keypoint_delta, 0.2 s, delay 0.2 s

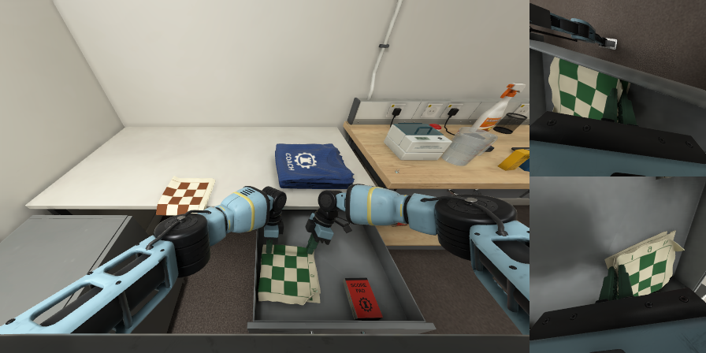R 167 639 307, -28 88 -38, 2 -39 -92, 5. L 16 644 312, -6 92 -39, 0 39 92, 4. Base. Head 0 42. Camera 1416, 0 67 74, 100 0 0

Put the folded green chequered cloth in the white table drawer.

R500504502500498496500502504 L500502502499499496499502505 B500500500 E499500
